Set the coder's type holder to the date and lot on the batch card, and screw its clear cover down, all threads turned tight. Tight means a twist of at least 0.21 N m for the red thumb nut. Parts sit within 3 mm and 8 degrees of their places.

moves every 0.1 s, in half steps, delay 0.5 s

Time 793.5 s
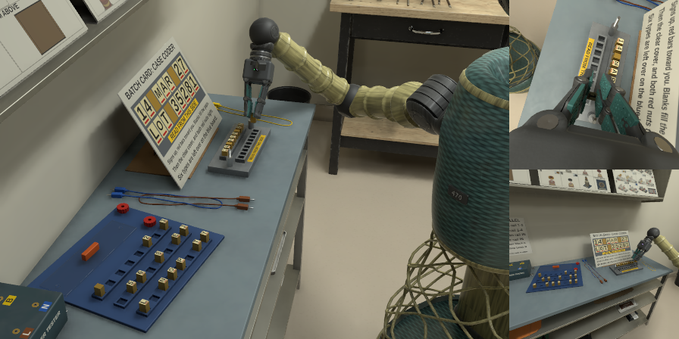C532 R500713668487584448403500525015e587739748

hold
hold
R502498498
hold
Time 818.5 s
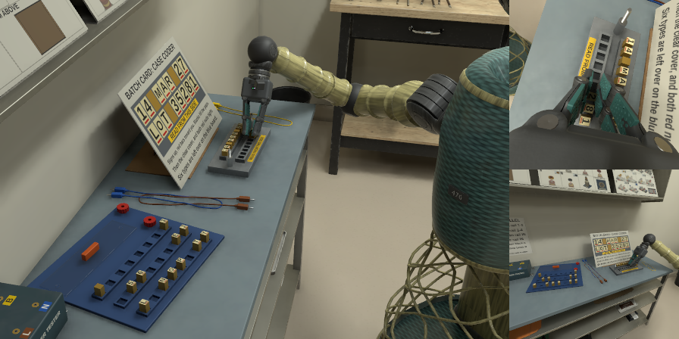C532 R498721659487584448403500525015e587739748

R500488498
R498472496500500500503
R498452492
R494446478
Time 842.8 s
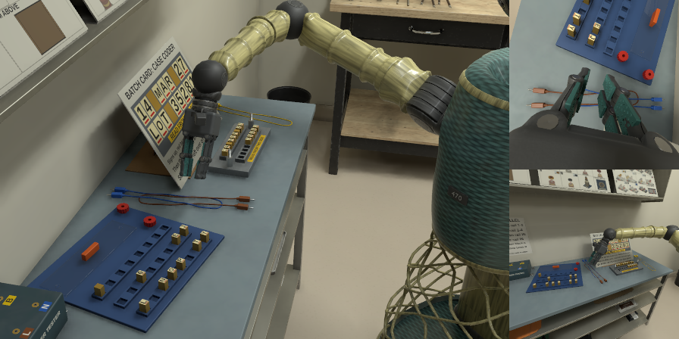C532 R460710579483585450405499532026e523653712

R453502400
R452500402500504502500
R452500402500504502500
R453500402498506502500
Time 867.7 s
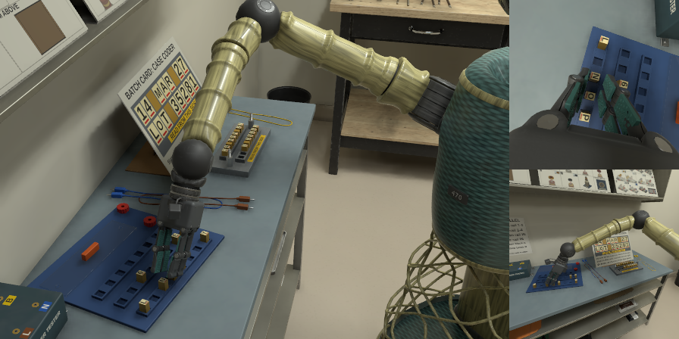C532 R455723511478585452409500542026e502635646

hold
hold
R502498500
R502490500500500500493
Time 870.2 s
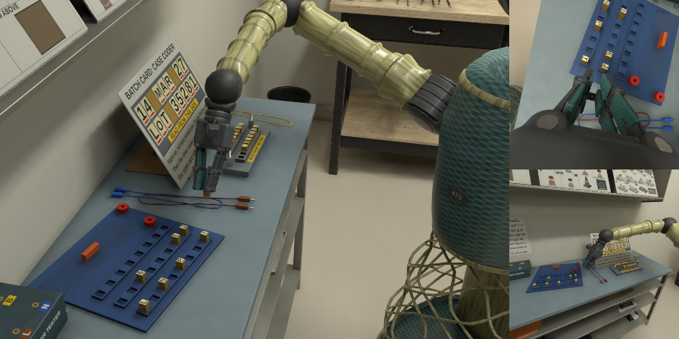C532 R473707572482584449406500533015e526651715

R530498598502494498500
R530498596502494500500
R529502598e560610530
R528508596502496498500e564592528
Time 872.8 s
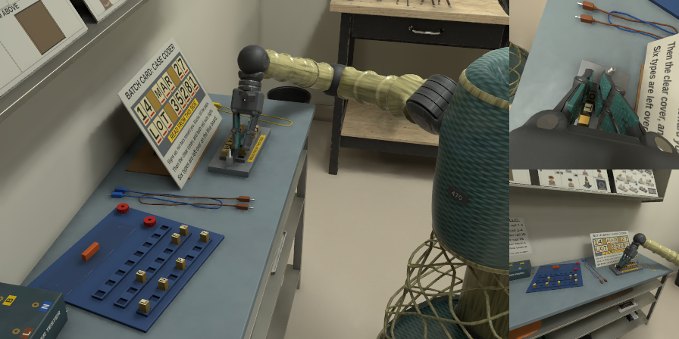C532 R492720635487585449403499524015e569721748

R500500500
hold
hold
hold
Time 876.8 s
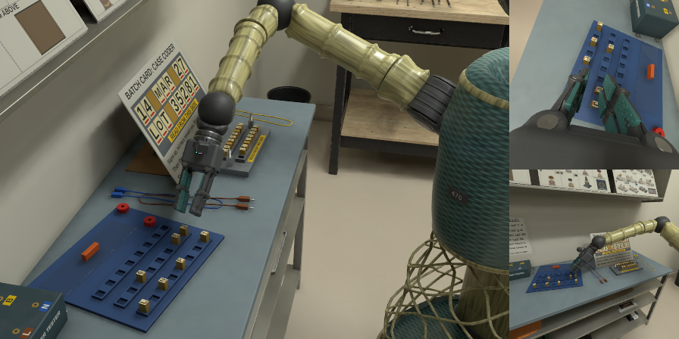C532 R462709541473570434407499536026e512641688

R469502398492504504500
R469508400494504504500
R470514410
R476520430
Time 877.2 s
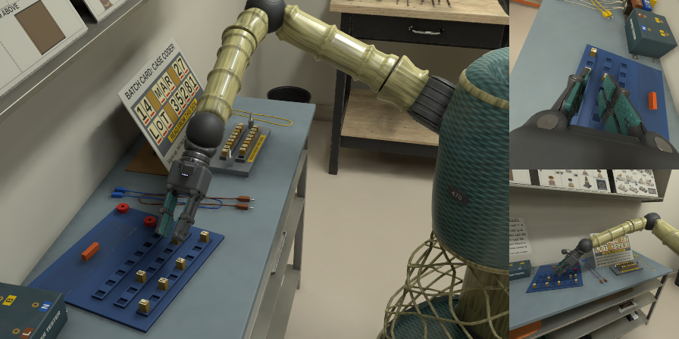C532 R454709519470565430408500539026e505638666

R484526450498500502500
R490526472
R494520490
R498510498
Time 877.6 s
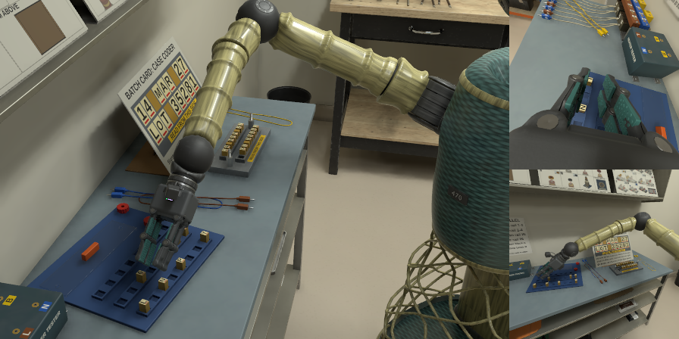C532 R447710497467561428409500541026e501639644

hold
R502500500
hold
hold
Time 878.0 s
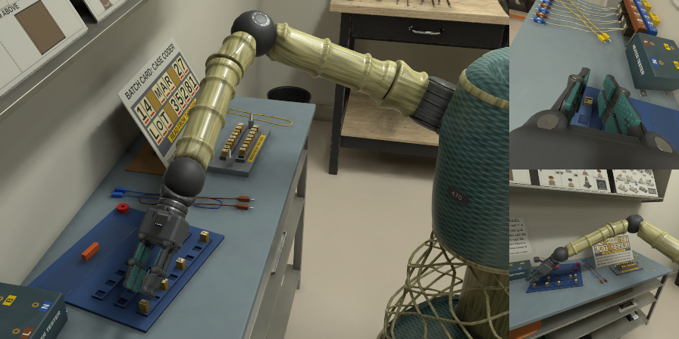C532 R444716488467561428409499541026e499642636

R500508500
R500518500498502500500
R500524500
R500522502
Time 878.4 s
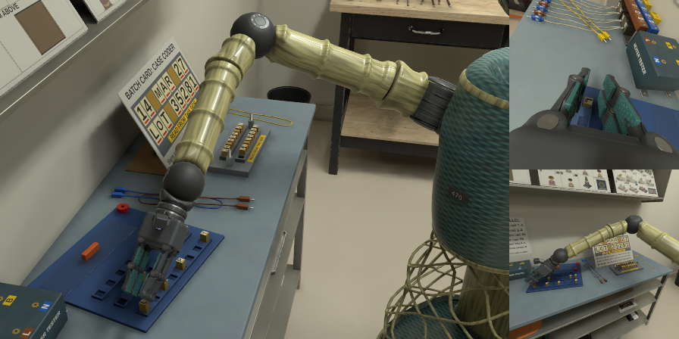C532 R444717488467560428409499541026e499642636

R500516502
R500510500
hold
hold
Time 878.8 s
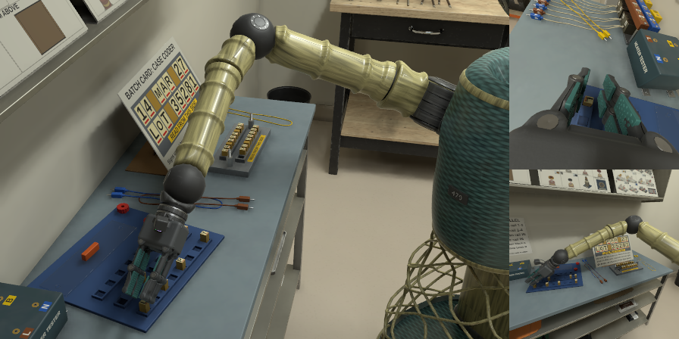C532 R444720488466560427409500542026e499643636

R502500500500500500483
hold
hold
hold
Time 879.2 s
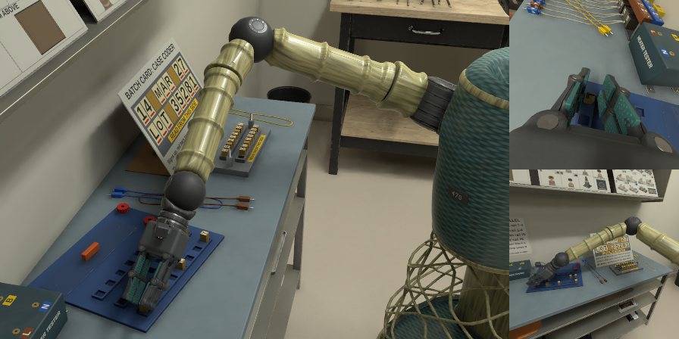C532 R444723488466560427409500542026e498645635

R500498500
R500490498500500500493
R500480498
R502462500
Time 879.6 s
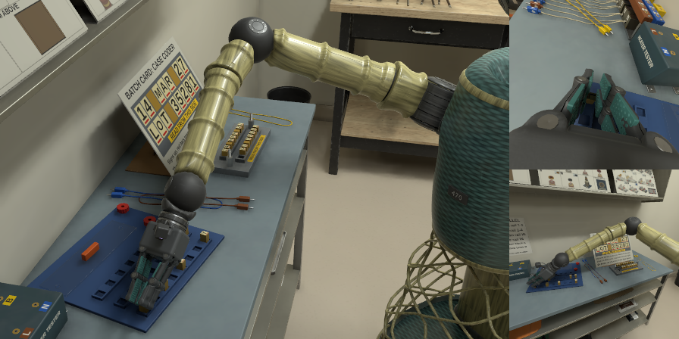C532 R444723488466560427409500542015e498645636

R502444504
R506428514
R510424526
R514436542500498500500
R520456558
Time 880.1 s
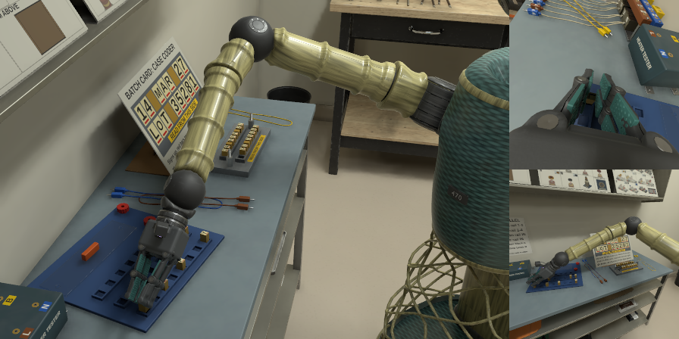C532 R444720488466560427409500542015e499642636

R524478576500496500500
R530492592502496500500
R532500600502496498500
R533500604500494498500
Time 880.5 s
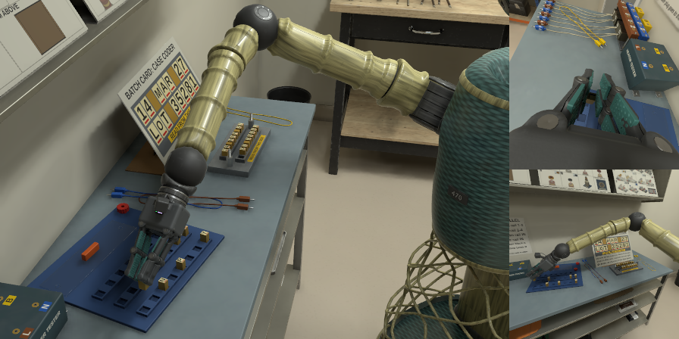C532 R446705492466559427409500542015e502636644

R533500604500494500500
R533502604502496500500
R533502602502496498500
R533500604500494498500
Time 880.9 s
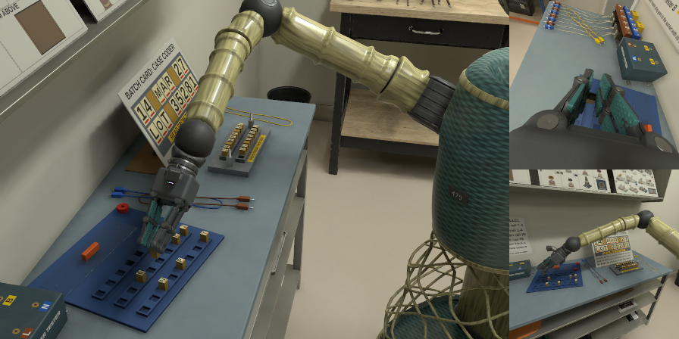C532 R451701510467560427408499540015e506636665

R533500604500494500500
R533502604502494500500
R533500604
R533500604500496498500
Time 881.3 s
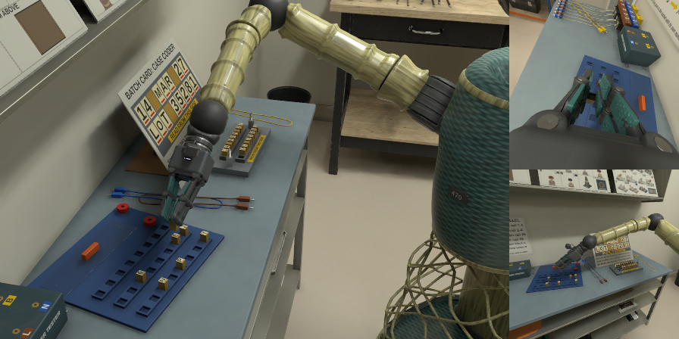C532 R459701533470559426407499537015e513642690

R533500602500494498500
R533500602
R533500604502494500500
R533500606
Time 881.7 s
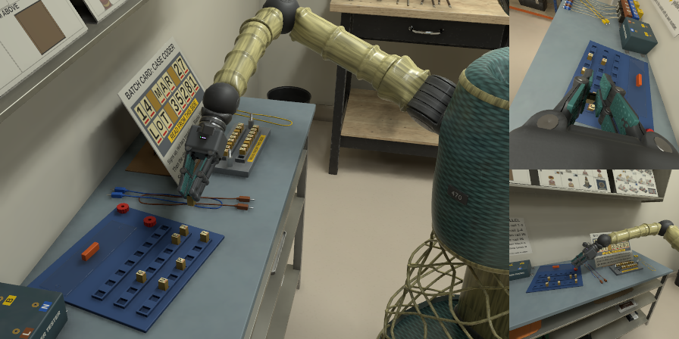C532 R466701556472560425406499534015e524656714

R531500604500496498500
R533502604500494498500
R533502604
R533502602502496500500e578600530
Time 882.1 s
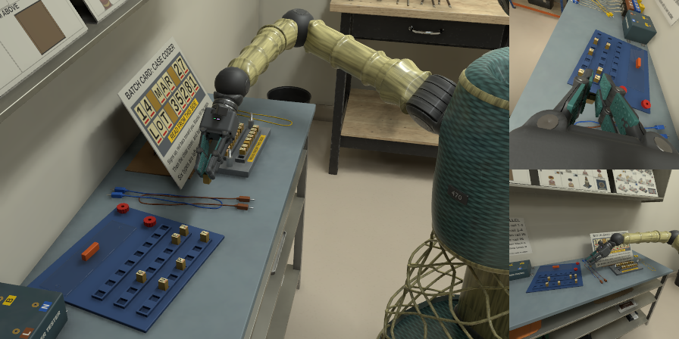C532 R474701579475559424405500531015e539677734

R531508600502494500500
R532518596
R526530584
R520540566
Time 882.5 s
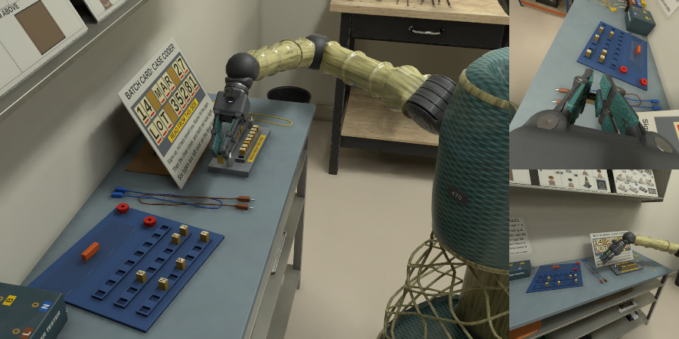C532 R481701602478559422404500527015e557703745

R514550542
R506552522
R502542508
R502526502
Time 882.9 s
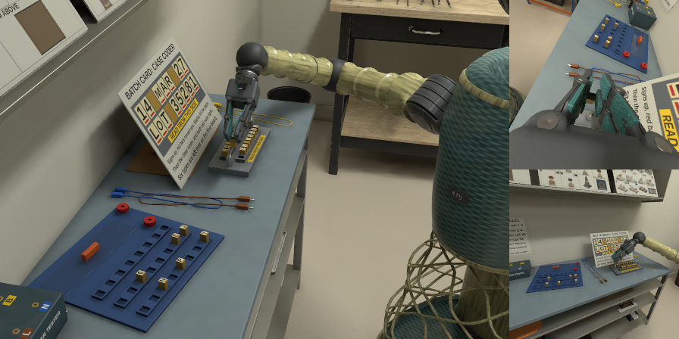C532 R488703624479559422403499525015e574723749

R502512500
hold
hold
hold
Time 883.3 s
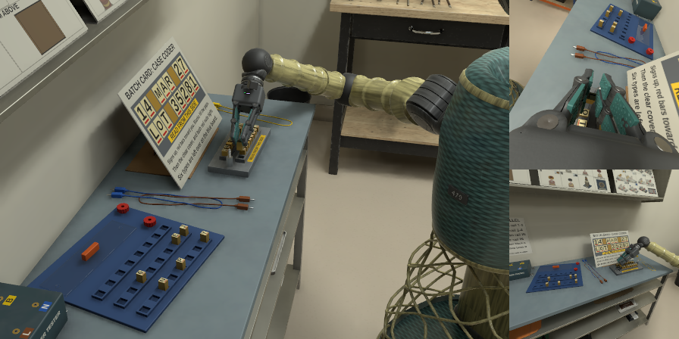C532 R490714632480559422403500525015e582731750

R500498498
hold
hold
hold
R502500498500498500500
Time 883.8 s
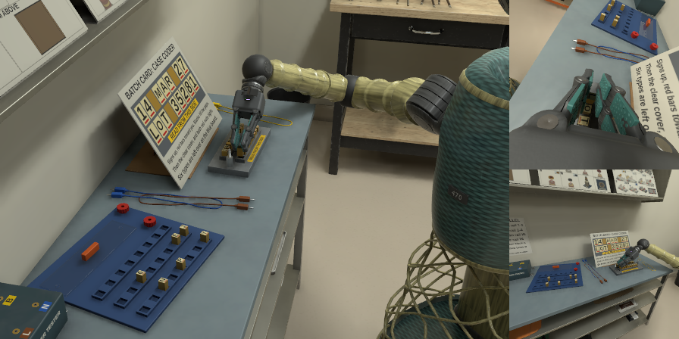C532 R490716632480560422403500525015e583732750

R502502496
R500504496500498500500
R500508498
R502510498
R502512500
R500514498
R500512498
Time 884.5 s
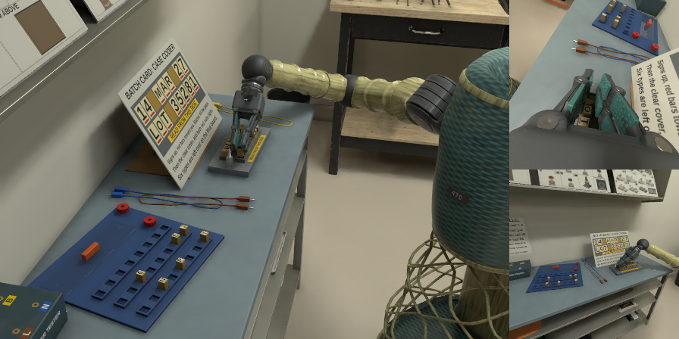C532 R491717631481560422403500524015e583731750

R500508498
hold
hold
R500500500
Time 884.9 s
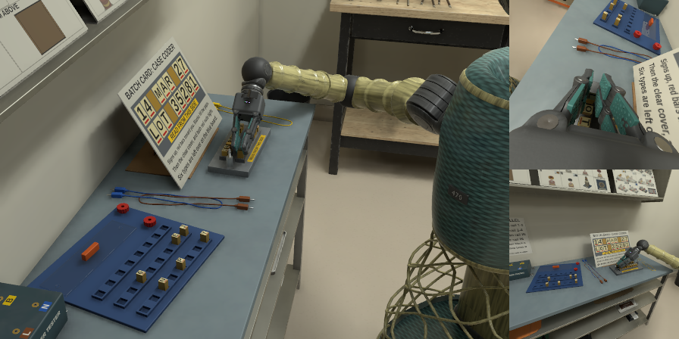C532 R491719631481560422403500523015e584732750

hold
hold
hold
hold
hold
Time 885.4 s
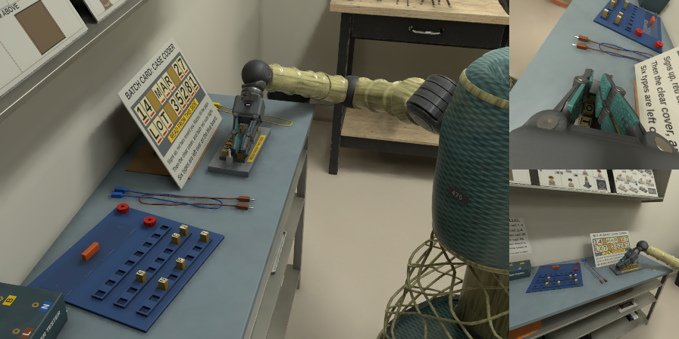C532 R491720631481560422403500523015e584732750

hold
hold
R500500500500500500510
R500500500500500500508
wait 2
R500498498
R500492498
R500482496
R496464494
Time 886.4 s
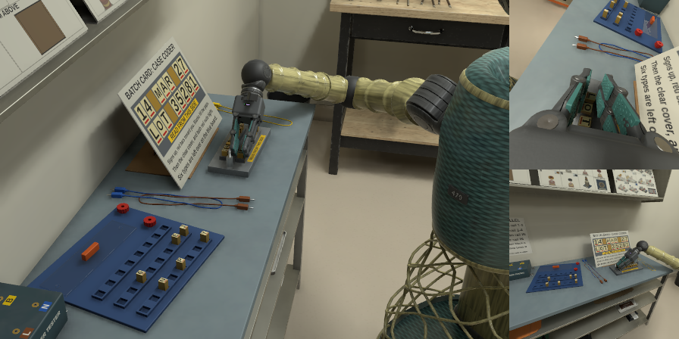C532 R491720632481559422403500523023e584733750

R492448488500500500513
R478452472
R464468454502500500500
R452484438508502496500
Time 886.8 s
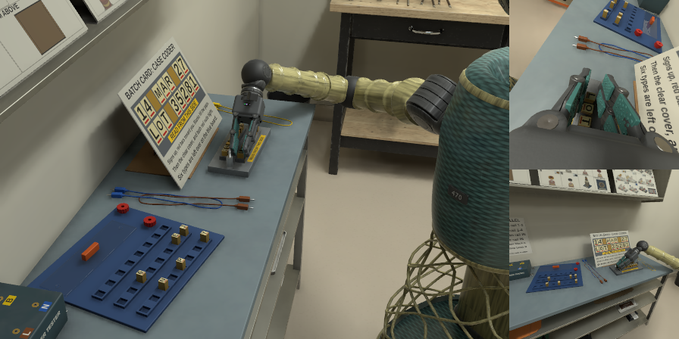C532 R491719631481559422403500524023e583732750

R444496430514502494500e406398481
R442500428518502494500e404384473
R444502432520504494500
R448502434520504494500
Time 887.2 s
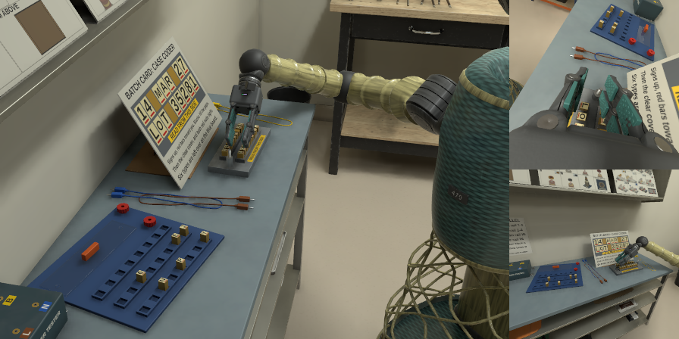C532 R487710627481560422403500523036e573722749

R448502434520504494500
R446502434520506492500
R446504432520506492500
R446502432522504494500
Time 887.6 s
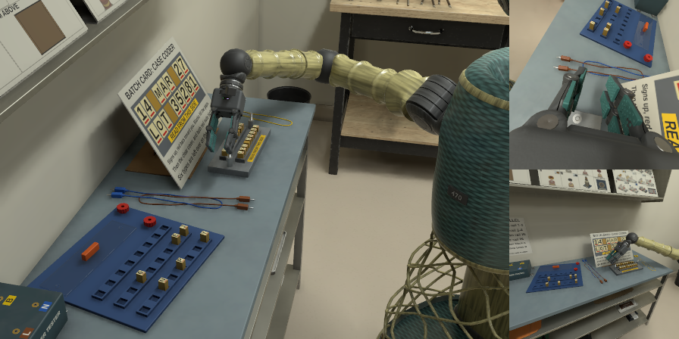C532 R475709612484569429403502525036e552697744

R446502430522504494500
R442502426522506494500
R438502424522506494500
R436504422524504494500
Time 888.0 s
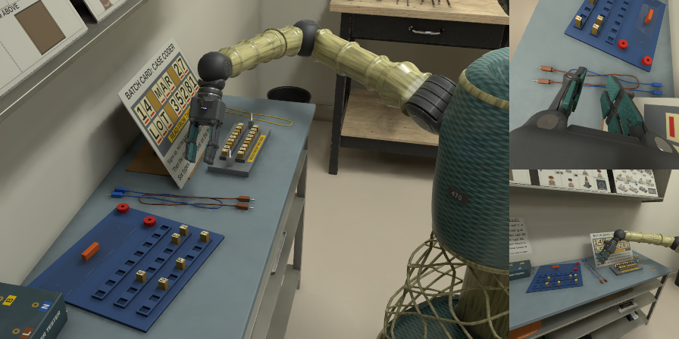C532 R462709598486580441404504528036e534669729

R434502420526504492500
R434504418526506492500
R434504418526506494500
R434502420526506496500
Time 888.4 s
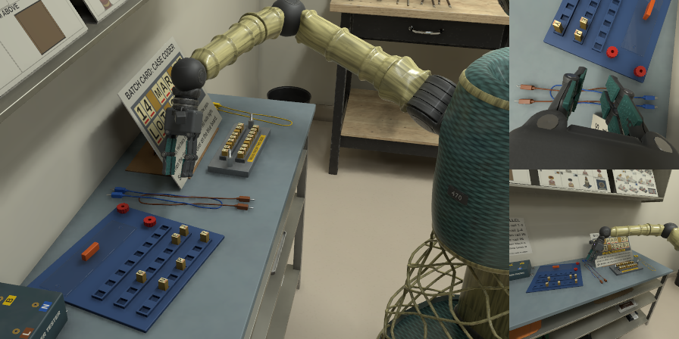C532 R450710582489589456405504532036e519648704

R434502418526506496500
R434504416526506496500
R436506418524506496500
R438510420516504498500
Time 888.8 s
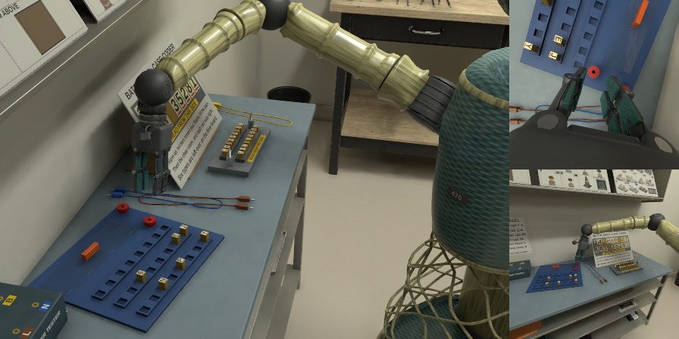C532 R435710565495596474407504536036e507637671

R442518430510502500500
R454526446
R470532462
R484526482
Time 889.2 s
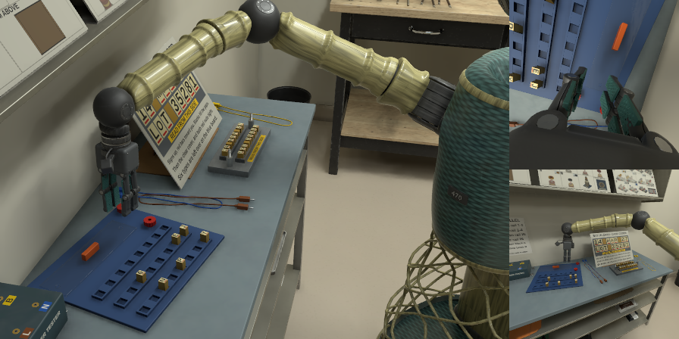C532 R420711547499600494409501540036e501638633

R492518496
R498508502
hold
hold
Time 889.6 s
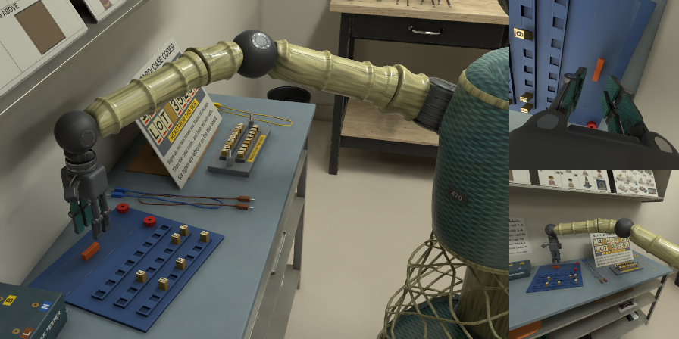C532 R409715533500600500409500542036e499649610

R500500500
hold
hold
hold
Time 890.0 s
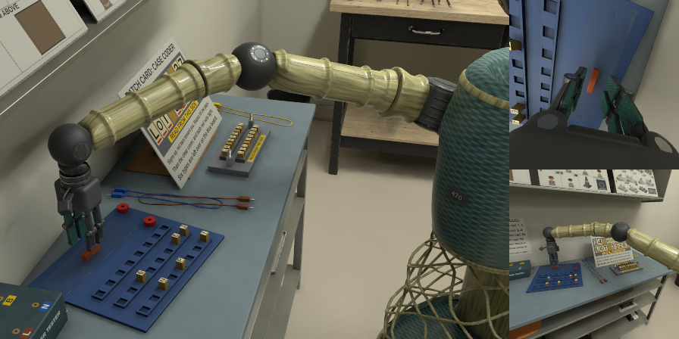C532 R407719531499600500409499542036e499651609

R502504502
R504512504
R506522506
R506530504
R502530502
R502526500e498504500
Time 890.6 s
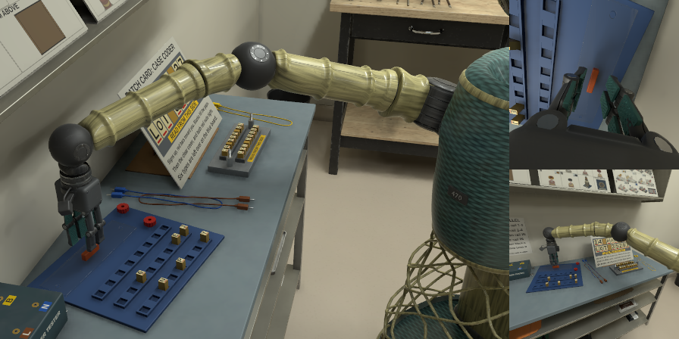C532 R407719532499600500409499542036e498651609

R502516500
R502508500
hold
hold
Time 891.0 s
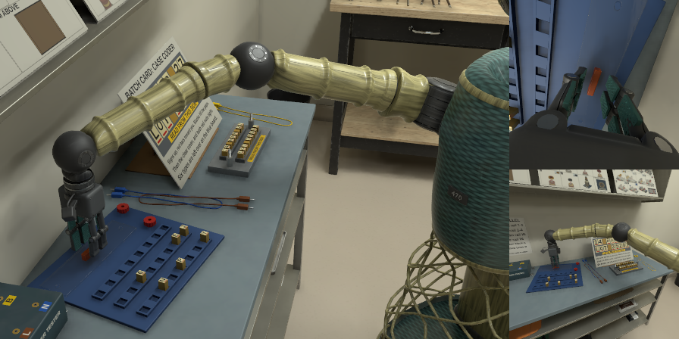C532 R408725533499600500409499542036e498652611

R500498500500500500464
hold
hold
hold
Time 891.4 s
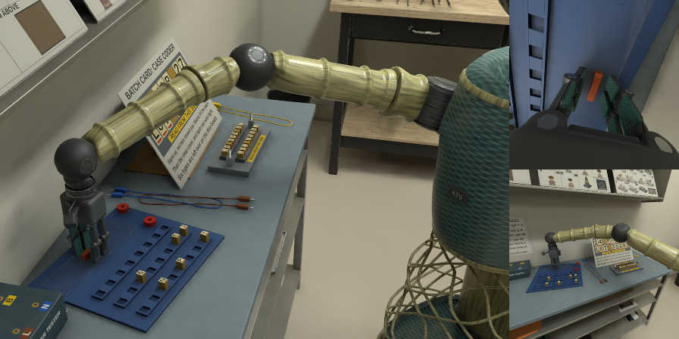C532 R408728533499600500409499542036e497653611

hold
hold
R500498500
R500488500
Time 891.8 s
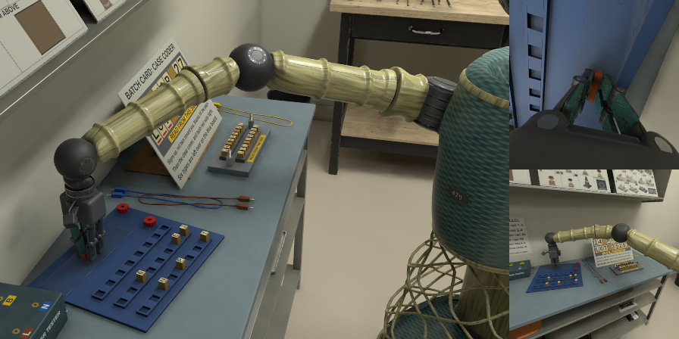C532 R408728533499600500409499542012e497653611

R502476500
R502454500
R504438502
R516434510
R530438524
R548452542
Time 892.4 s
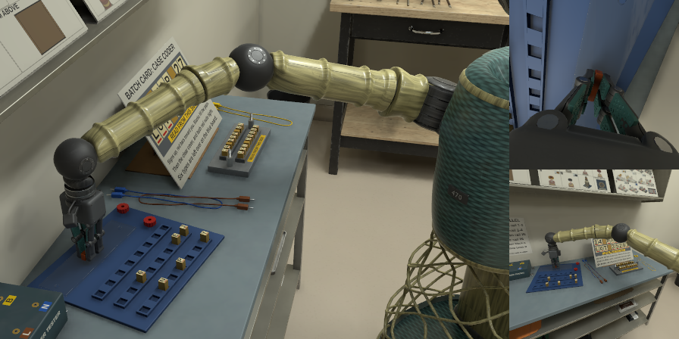C532 R408727533499600500409499542012e498652611

R564468554500498498500
R572484564500496498500e518450604
R576492568500496498500e521456606
R578496570500496498500
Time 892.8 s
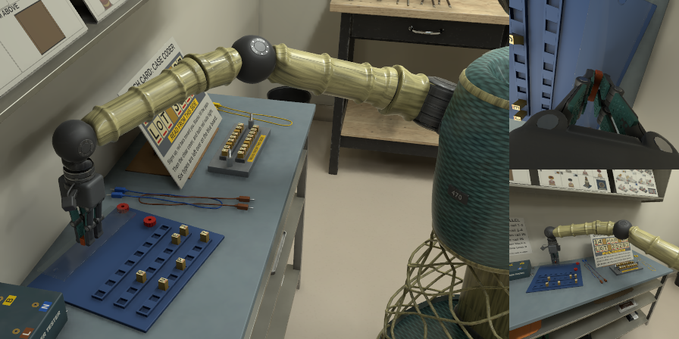C532 R410714535499600500409499542012e499644617

R578496572500494498500
R576496576
R570496580502496498500
R566496582502496498500
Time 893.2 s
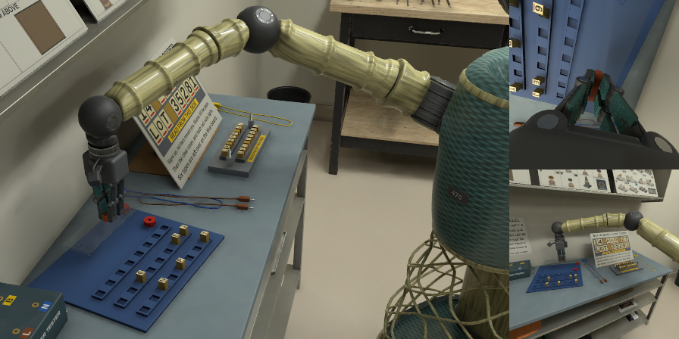C532 R424709547498600500408499540012e503632639

R562496584500496498500
R560496586500496498500
R556496590502494498500
R554496590
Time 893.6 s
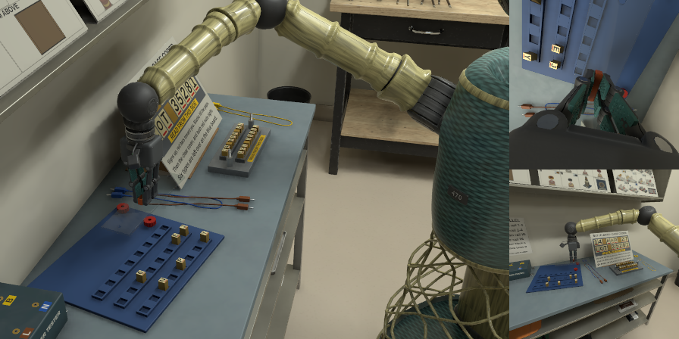C532 R441708563498600499407499537012e509628663

R552496592502496498500
R548496594502496498500
R548496596500496498500
R548496596502496498500
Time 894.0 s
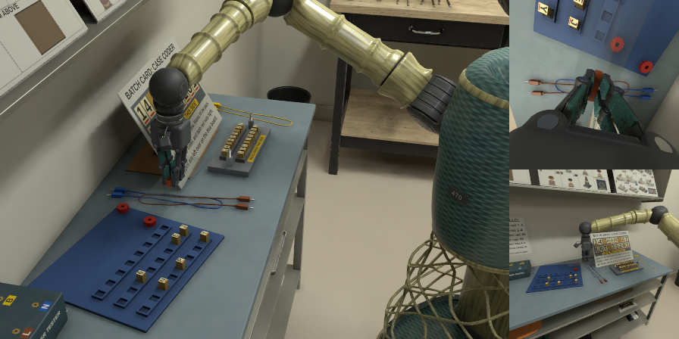C532 R454708582498600499406499534012e517629686

R546496596502496498500
R546496594502494498500
R546496594
R544496592502496498500
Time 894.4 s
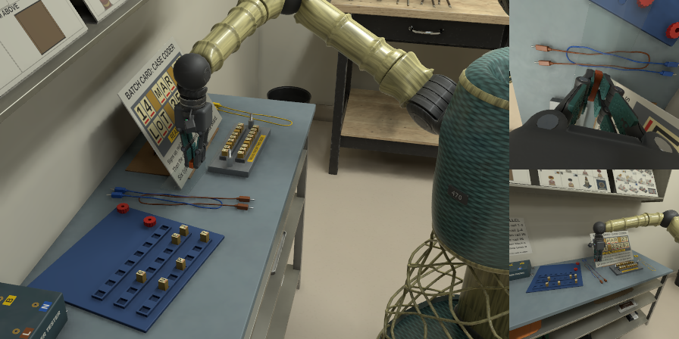C532 R465707602499600499405499530012e527638709

R542498590
R540500584504498498500
R540504578504498498500e532632532
R536508568e536608526
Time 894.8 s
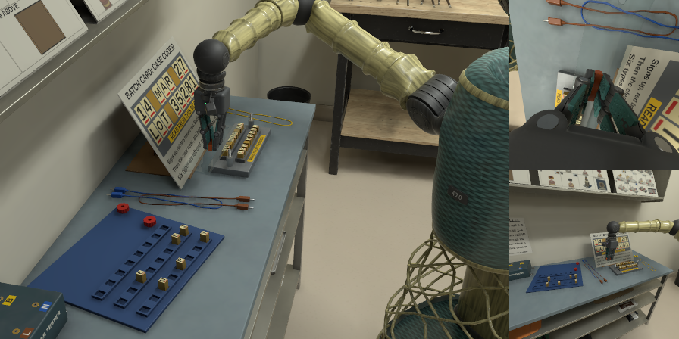C532 R476707623499600499404499527012e538658729

R530512558e534574518
R518514536e528540516
R510514516e518516510
R504508504
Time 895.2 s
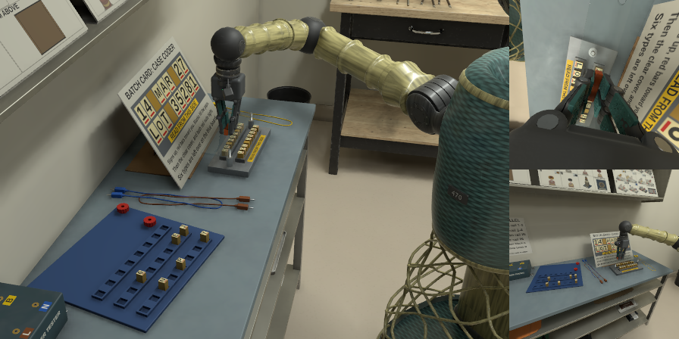C532 R485707642499600498403500524012e546689740

hold
R502498498
hold
hold
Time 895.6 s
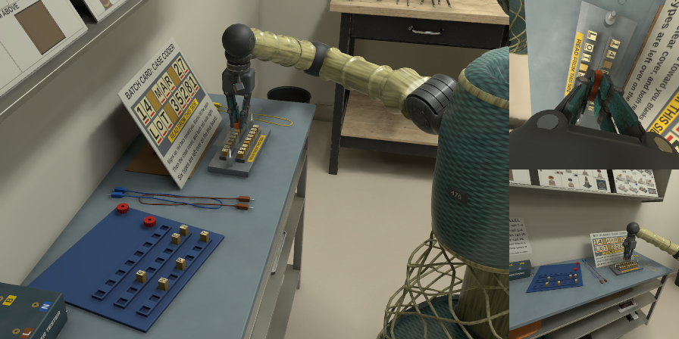C532 R490710653500600499403500524012e552700743

hold
hold
hold
hold
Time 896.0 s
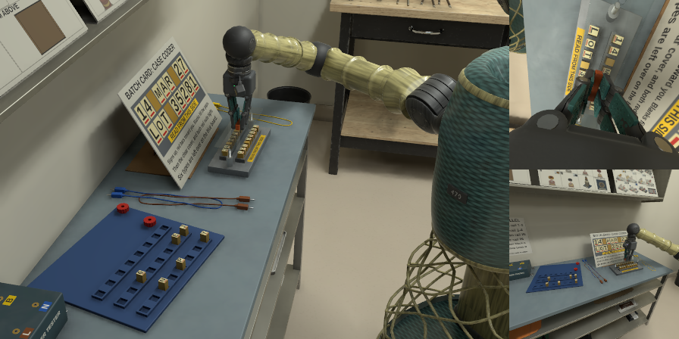C532 R490710653500600500403500524012e553700743

R502496496
hold
hold
hold
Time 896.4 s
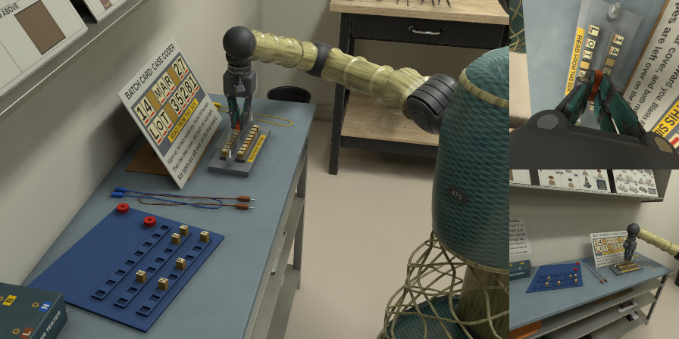C532 R490711653500600500403500525012e553701743

hold
R504500500
R506502502
R506506502e510506508
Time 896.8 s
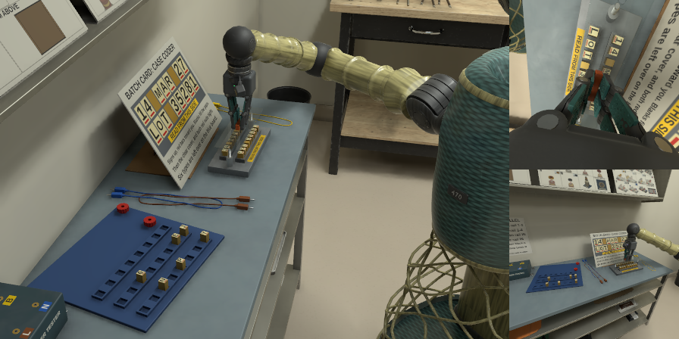C532 R490710653500600500403500524012e553700743

R504508500e508494506
R502510498500500500500e506496504
R500508498e504498502
R500508498e506500506
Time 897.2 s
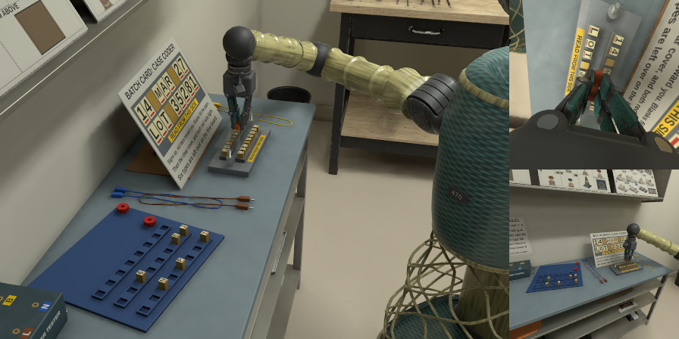C532 R490711653500600500403500525012e553701744

R502508498e504496502
R502510498e504498502
R500508498e506500506
R502510498
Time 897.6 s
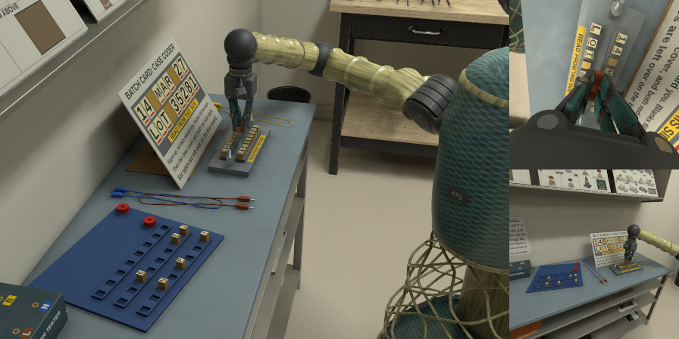C532 R491713653500600500403500525012e554701745

R502508498
R500508498
R500508498
R500504498
